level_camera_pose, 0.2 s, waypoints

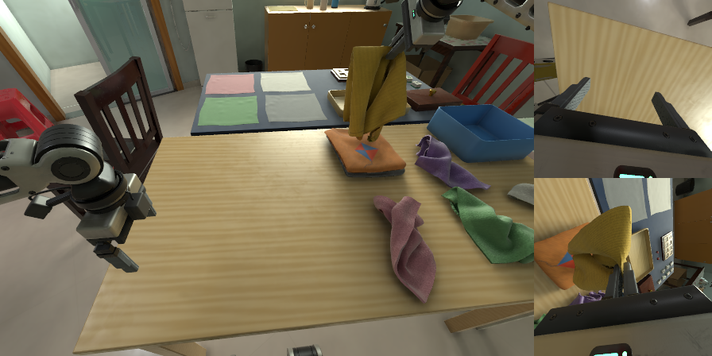R 310 161 595, -5 79 62, -2 -62 79, 4. L -249 382 211, 0 100 0, -9 0 100, 109. Base. Head -6 46. Camera 1234, 0 72 70, 100 0 0
R577540399495579562498438579004 L438596303500600500491500600109 B500500500 E500500

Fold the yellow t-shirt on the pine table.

R578541402494576565494435576000 E497500
